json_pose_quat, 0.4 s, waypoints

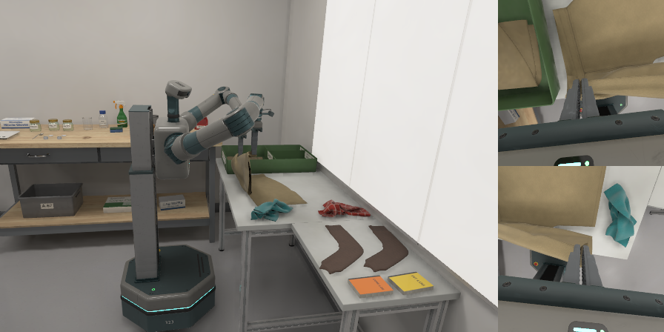R 453 -229 1062, 1 1 -100, 0 -100 -1, 5. L 453 135 938, 0 -1 -100, 1 -100 1, 5. Base. Camera 65 -1869 1536, 21 93 -31, 98 -20 4
{"right": {"position": [0.453, -0.229, 1.062], "rotation": [0.004, -1.000, 0.002, -0.003], "gripper": 0.005}, "left": {"position": [0.453, 0.135, 0.938], "rotation": [0.007, 1.000, 0.003, 0.001], "gripper": 0.005}, "base": [0.000, 0.000, 0.000]}

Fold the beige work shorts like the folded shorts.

{"right": {"position": [0.473, -0.233, 1.047], "rotation": [-0.001, -1.000, 0.000, -0.002], "gripper": 0.000}, "left": {"position": [0.469, 0.137, 0.928], "rotation": [-0.001, 1.000, -0.002, 0.001], "gripper": 0.000}}
